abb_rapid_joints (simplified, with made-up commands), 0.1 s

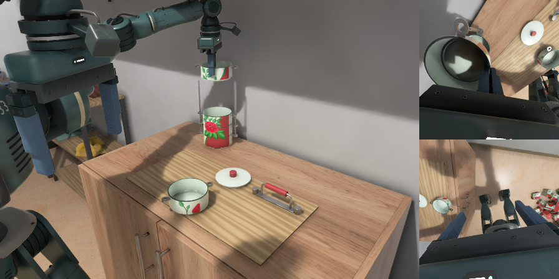R joints 130 12 -91 89 -50 98 -100, 352 17 383, 0 0 -100, 0 -100 0, 110. L joints 24 114 -28 54 109 -100 -37, 216 739 306, 0 1 -100, 14 -99 -1, 4. Torso joints 365. Base. Camera 656 -242 553, -38 82 -43, 91 41 -3
T_ROB_R: MoveAbsJ [130.3,11.6,-90.6,88.9,-50.4,97.6,-100.1], v10, fine, tool0;
T_ROB_R: g_MoveTo 110.0;
T_ROB_L: MoveAbsJ [23.8,113.6,-28.2,54.1,108.7,-100.0,-36.8], v10, fine, tool0;
T_ROB_L: g_MoveTo 3.6;
Set_torso [364.7];
Set_base [0.0,0.0,0.0];

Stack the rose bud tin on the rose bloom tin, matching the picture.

T_ROB_R: MoveAbsJ [130.3,11.6,-90.6,88.9,-50.5,97.6,-100.1], v10, fine, tool0;
T_ROB_L: MoveAbsJ [28.4,113.4,-35.7,57.9,109.7,-96.1,-36.2], v300, fine, tool0;
T_ROB_L: g_MoveTo 0.0;
Set_base [0.0,-0.1,0.0];
